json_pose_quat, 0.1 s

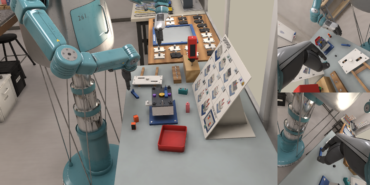R 282 7 894, 0 0 -100, -63 78 0, 11, tips 15 28 125, 15 65 125, 7 44 74. L 326 250 1019, 0 0 -100, -42 91 0, 5, tips 15 -32 124, 15 -61 126, 7 -44 74. Base. Camera 1036 -1015 1599, -49 71 -51, 85 52 -9
{"right": {"position": [0.282, 0.007, 0.894], "rotation": [0.002, 0.332, -0.943, 0.001], "gripper": 0.011, "thumb": [0.015, 0.028, 0.125], "index": [0.015, 0.065, 0.125], "middle": [0.007, 0.044, 0.074]}, "left": {"position": [0.326, 0.250, 1.019], "rotation": [0.002, -0.214, 0.977, 0.002], "gripper": 0.005, "thumb": [0.015, -0.032, 0.124], "index": [0.015, -0.061, 0.126], "middle": [0.007, -0.044, 0.074]}, "base": [0.000, 0.000, 0.000]}

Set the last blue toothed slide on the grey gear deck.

{"right": {"position": [0.267, 0.045, 0.885], "rotation": [0.002, 0.401, -0.916, 0.002]}, "left": {"rotation": [0.002, -0.214, 0.977, 0.001], "index": [0.015, -0.062, 0.126], "middle": [0.006, -0.043, 0.073]}}
